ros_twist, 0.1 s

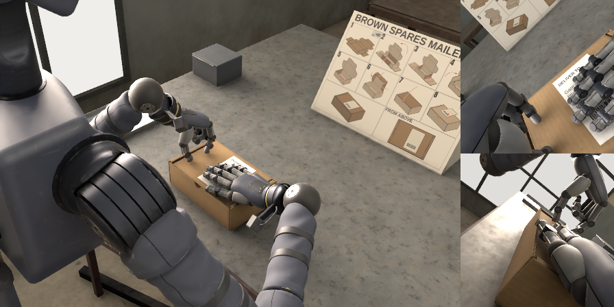R 424 -69 735, -2 41 -91, 2 91 41, 30, tips 55 104 74, 27 144 96, 5 155 100, -18 146 96, -40 124 84. L 449 74 805, 5 -1 -100, -99 14 -5, 19, tips 14 -23 124, 15 -71 125, 7 -43 74, -10 -40 66, -21 -39 59. Base. Camera -195 -682 1565, 56 56 -61, 72 -70 1

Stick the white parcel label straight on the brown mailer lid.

right_twist: {linear: {x: 0.005, y: -0.094, z: 0.001}, angular: {x: 0.00, y: 0.00, z: 0.00}}
right_gripper: {position: 0.030}
right_thumb: {thumb_x: 0.000, thumb_y: 0.000, thumb_z: 0.000}
right_index: {index_x: 0.000, index_y: 0.000, index_z: 0.000}
right_middle: {middle_x: -0.010, middle_y: 0.004, middle_z: -0.007}
right_ring: {ring_x: 0.000, ring_y: 0.000, ring_z: 0.000}
right_little: {little_x: -0.001, little_y: 0.015, little_z: -0.024}
left_twist: {linear: {x: 0.000, y: 0.000, z: 0.000}, angular: {x: 0.00, y: 0.00, z: 0.00}}
left_gripper: {position: 0.021}
left_thumb: {thumb_x: 0.012, thumb_y: 0.007, thumb_z: 0.005}
left_index: {index_x: 0.000, index_y: 0.000, index_z: 0.000}
left_middle: {middle_x: 0.000, middle_y: 0.000, middle_z: 0.000}
left_ring: {ring_x: 0.000, ring_y: 0.000, ring_z: 0.000}
left_little: {little_x: 0.000, little_y: 0.000, little_z: 0.000}
cmd_vel: {linear: {x: 0.000, y: 0.000}, angular: {z: 0.00}}
